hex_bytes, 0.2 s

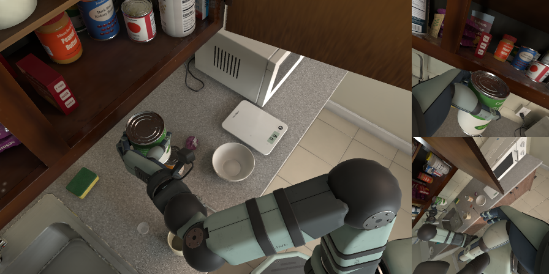R 551 300 273, -82 23 -52, -20 74 64, 81, tips 13 -10 103, 18 89 104, 3 90 105, -11 90 102. L -110 533 307, 6 32 94, 100 -2 -6, 68, tips 12 3 105, 17 -77 106, 3 -78 105, -11 -78 102. Camera 1020, 2 87 49, 100 -2 0

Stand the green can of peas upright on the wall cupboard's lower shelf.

80080080080080080000080080080080080080080080080080080080087082F7DB8348017E9556800800800800800800800800800800800800
